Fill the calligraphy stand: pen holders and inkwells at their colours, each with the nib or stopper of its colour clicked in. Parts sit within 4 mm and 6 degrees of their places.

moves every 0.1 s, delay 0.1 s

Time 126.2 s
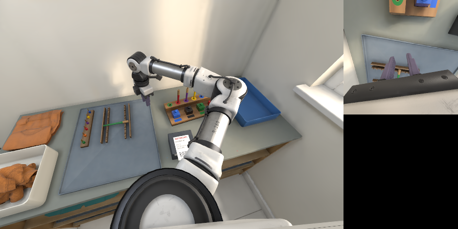C551 R460631372490599494555500416030e543576330

R438513478485516529500e496547500
R437512479486516529500
R440516480489515529500
R444521482491514528500
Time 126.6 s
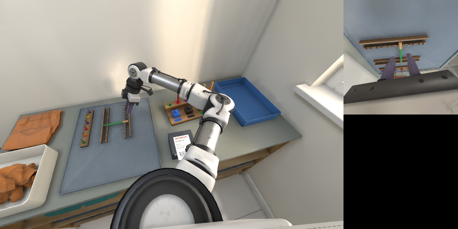C551 R438635365456588481538499407030e541589330

R456524487494512522500e498550485
R473524492496508514500
R488520497499504507500
R496514499
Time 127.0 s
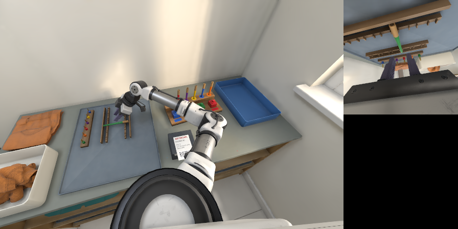C551 R423644360432572483524499403030e540609325

R499508500
hold
hold
R500501500
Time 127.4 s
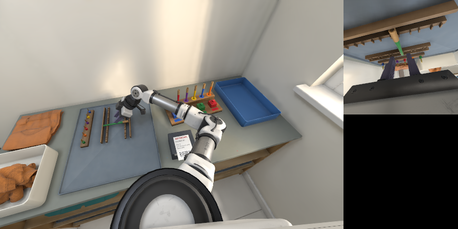C551 R422647360431571483524500403030e540612323

hold
hold
hold
R500507500
R501515500
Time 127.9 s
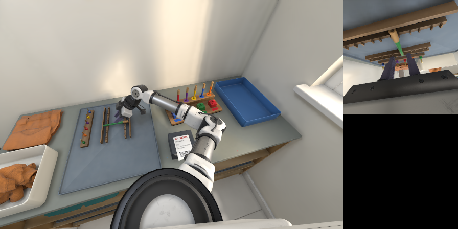C551 R422647360431571483524500403030e539613323

R501522500
R501523500
R500518500e499506498
R500511500
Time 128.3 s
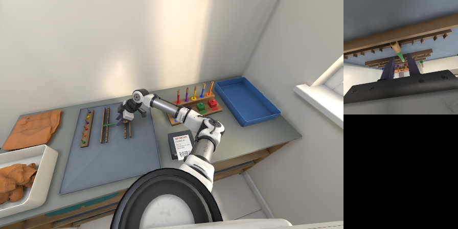C551 R422656360431571483524500403030e539617321

hold
hold
R500500500
R500500500500500500470
hold
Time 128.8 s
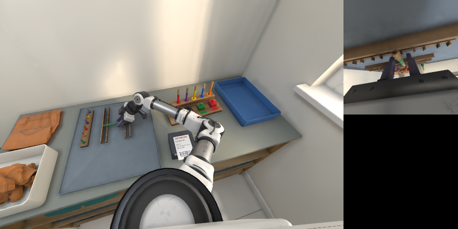C551 R422657360431571483524500403030e539617321

hold
hold
hold
hold
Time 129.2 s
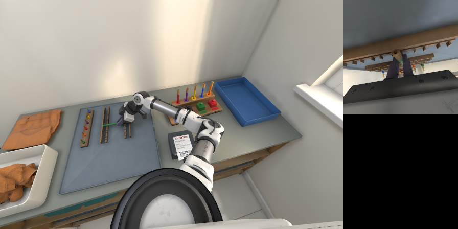C551 R422657360431571483524500403011e539617321

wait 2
R500491500
R501480500500499499500
R505464502500498497500
R512454504501497493500e504464514
R525450509504495486500e505447518
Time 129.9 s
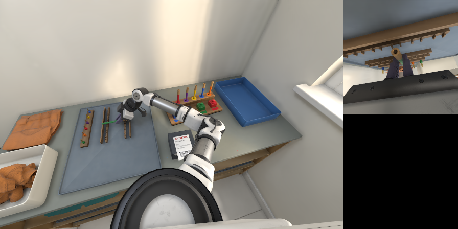C551 R424647360434573482525500403011e540609325

R537453513507492479500e503437518
R547462517509489474500e500435515
R552472520510488471500
R555481522512487470500
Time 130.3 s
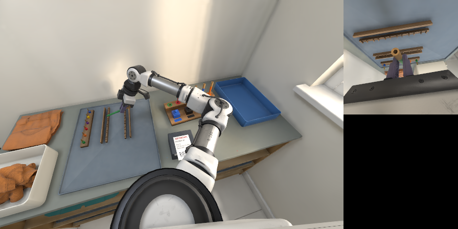C551 R436632365455588484534501406011e541590330

R555485522514487471500
R556489522515488471500e500454498
R556492523516488472500e501458496
R555493525518488472500e504463493
